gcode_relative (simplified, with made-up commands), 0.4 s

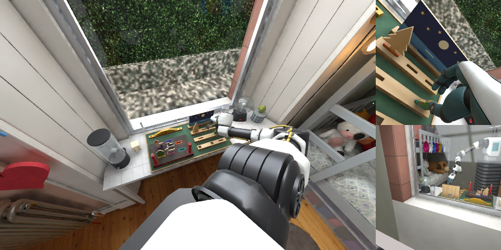R 303 -635 844, -9 -18 -98, 89 -46 0, 21, tips 15 29 124, 23 65 125, 6 65 125, -10 41 66, -21 39 60. Base. Head -47 49. Camera 50 -76 1548, 44 -47 -76, -73 -68 0

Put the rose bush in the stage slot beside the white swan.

G91 G1 X-10.9 Y-18.8 Z-3.3 A0.1 B0.2 C-0.1 S20.7
